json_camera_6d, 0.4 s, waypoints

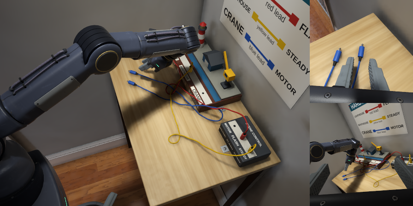R -15 179 376, 37 -72 59, 87 49 5, 110. L -41 -146 939, -65 23 73, 33 -77 54, 25. Camera 1545, -2 -58 -81
{"right": {"position": [-0.015, 0.179, 0.376], "rotation": [0.321, -0.498, -0.805, 0.873, 0.486, 0.047], "gripper": 0.110}, "left": {"position": [-0.041, -0.146, 0.939], "rotation": [-0.686, -0.593, -0.421, 0.333, -0.770, 0.544], "gripper": 0.025}}

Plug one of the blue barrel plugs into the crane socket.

{"right": {"position": [-0.015, 0.179, 0.376], "rotation": [0.321, -0.498, -0.806, 0.873, 0.486, 0.047], "gripper": 0.110}, "left": {"position": [-0.077, -0.139, 0.972], "rotation": [-0.663, -0.637, -0.392, 0.405, -0.746, 0.528], "gripper": 0.025}}
